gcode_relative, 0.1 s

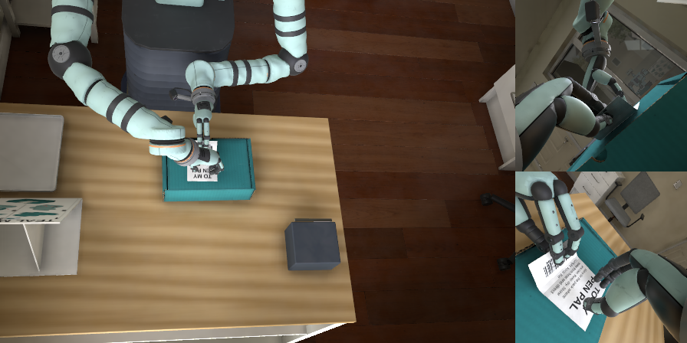R 551 58 99, 1 0 -100, -3 100 0, 26, tips 13 20 104, 18 59 105, 3 59 106. L 483 55 96, 82 4 -57, -57 -4 -82, 0, tips 13 -36 103, 18 -42 105, 4 -44 104. Base. Camera 1066 -64 1221, -40 21 -89, 7 98 19

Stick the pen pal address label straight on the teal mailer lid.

T1 G91 G1 X0.0 Y0.0 Z0.0 A0.0 B0.0 C0.0 S26.1
T2 G91 G1 X0.1 Y-0.4 Z0.5
